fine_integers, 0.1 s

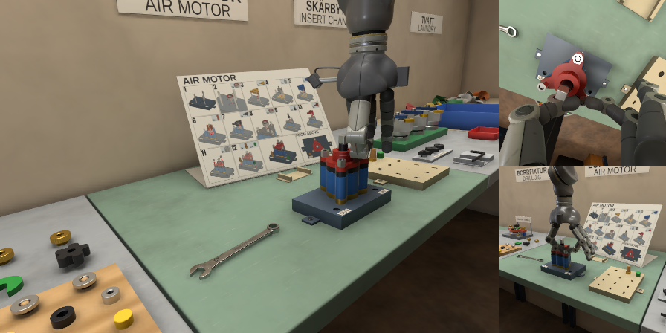R 459 -71 98, 0 0 -100, 37 -93 0, 7, tips 0 -17 157, 30 100 174, 0 14 160, -30 95 176. Base. Camera 160 424 250, 76 -58 -28, -62 -78 -7
45944,-7148,9836,-30839,-5844,-51,745,0,-1702,15728,3035,9961,17446,0,1373,16042,-3034,9524,17591,0,0,0

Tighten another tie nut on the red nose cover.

45888,-7218,9721,-30843,-5926,-26,0,0,-1003,15329,3034,9937,17483,0,72,15342,-3034,9470,17580,5,0,-1
